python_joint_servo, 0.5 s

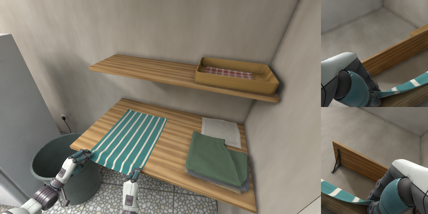R joints 5 1 -1 96 -14 33 16, 629 -148 789, 95 17 -25, 24 4 97, 0, tips 22 46 154, 32 61 155, 6 62 156. L joints 6 3 -3 95 -12 34 15, 631 144 788, 95 -20 -24, -23 6 -97, 0, tips 20 -49 154, 30 -64 155, 6 -63 154. Torso joints 501. Base. Camera 246 -394 1504, 78 26 -57, 33 -94 2
right.servo_j([0.094, 0.023, -0.022, 1.671, -0.243, 0.574, 0.279])
right.gripper.move(0.000)
right.move_thumb(0.022, 0.046, 0.154)
right.move_index(0.032, 0.061, 0.155)
right.move_middle(0.006, 0.062, 0.156)
left.servo_j([0.105, 0.060, -0.051, 1.655, -0.217, 0.593, 0.270])
left.gripper.move(0.000)
left.move_thumb(0.020, -0.049, 0.154)
left.move_index(0.030, -0.064, 0.155)
left.move_middle(0.006, -0.063, 0.154)
torso.move(0.501)
base.move(0.000, 0.000, 0.000)

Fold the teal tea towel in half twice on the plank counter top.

right.servo_j([0.075, 0.039, -0.036, 1.768, -0.241, 0.463, 0.302])
right.move_thumb(0.024, 0.068, 0.146)
right.move_index(0.029, 0.048, 0.149)
right.move_middle(0.007, 0.055, 0.152)
left.servo_j([0.086, 0.080, -0.066, 1.761, -0.218, 0.466, 0.294])
left.move_thumb(0.023, -0.072, 0.146)
left.move_index(0.029, -0.048, 0.149)
left.move_middle(0.006, -0.058, 0.152)
